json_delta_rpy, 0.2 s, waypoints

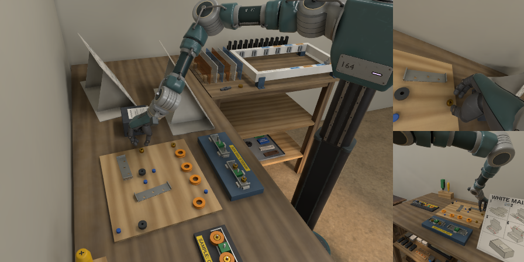R 441 -558 59, 0 0 -100, 50 -87 0, 23, tips 15 28 124, 24 66 125, 6 66 125, -10 41 66, -21 40 59. Base. Camera 968 119 754, -63 -49 -60, -64 77 4

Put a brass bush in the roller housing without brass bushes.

{"arm": {"position": {"x": 0.3, "y": -0.5, "z": -17.9}, "grip": 0.27, "thumb": {"thumb_x": 0.0, "thumb_y": -1.8, "thumb_z": 0.0}, "index": {"index_x": 0.0, "index_y": 0.0, "index_z": -0.7}, "middle": {"middle_x": 0.0, "middle_y": 0.9, "middle_z": 0.0}, "ring": {"ring_x": -0.1, "ring_y": 0.0, "ring_z": -0.5}, "little": {"little_x": 0.3, "little_y": 0.0, "little_z": 0.1}}, "base": {"forward": -0.1, "left": 0.0, "turn_left": 0.0}}
